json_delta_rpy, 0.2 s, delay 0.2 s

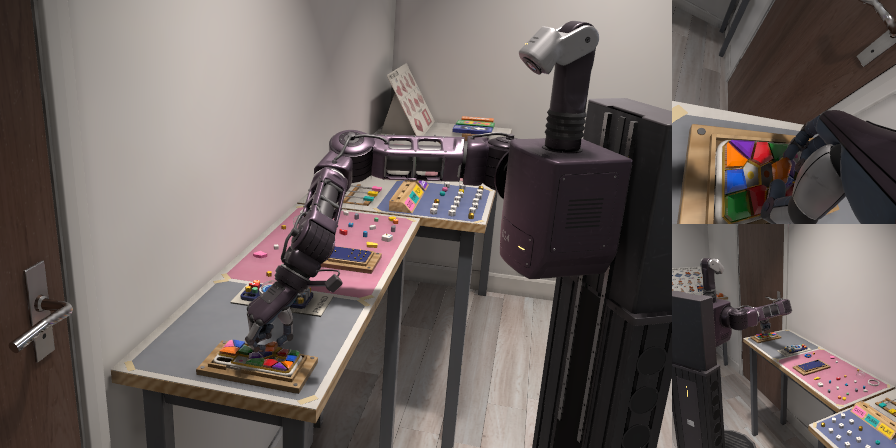R 572 0 861, -1 0 -100, 93 37 -1, 13, tips 14 20 90, 14 56 91, 5 36 60, -8 34 53, -17 33 49. Base. Camera 735 1097 1500, -23 -91 -34, -97 23 3

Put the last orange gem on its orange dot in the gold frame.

{"arm": {"position": {"x": 0.1, "y": 0.5, "z": -2.6}, "grip": 0.15}}
